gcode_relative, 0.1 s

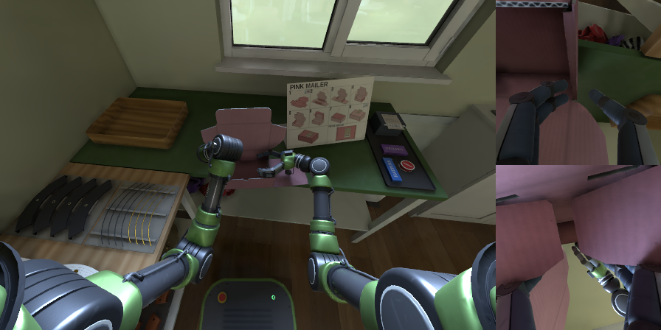R 590 -54 76, -3 98 -17, -100 -1 9, 75, tips 0 -46 146, 12 47 146, -12 45 147. L 596 135 97, 52 1 -86, 2 100 2, 30, tips 0 24 145, 12 -24 146, -12 -22 146. Base. Head 0 52. Camera 105 -1 687, 61 0 -79, 0 -100 0

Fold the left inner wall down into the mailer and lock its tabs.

T1 G91 G1 X0.0 Y0.0 Z0.0 A0.0 B0.0 C0.0 S74.7
T2 G91 G1 X0.8 Y1.2 Z-4.6 A-0.1 B0.0 C-0.3 S28.9
T2 M100 (thumb) 0.0 -0.1 1.3
